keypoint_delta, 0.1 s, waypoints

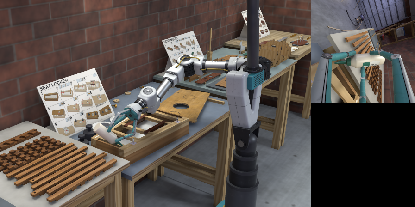R -188 804 1611, -56 35 -75, -77 -56 31, 54, tips 0 -33 198, 26 16 199, -32 17 199. Base. Camera 971, 0 37 93, 100 -1 0

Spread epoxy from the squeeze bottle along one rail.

R501510498488491504511507495t499505499i495500499m515492496 B500500500
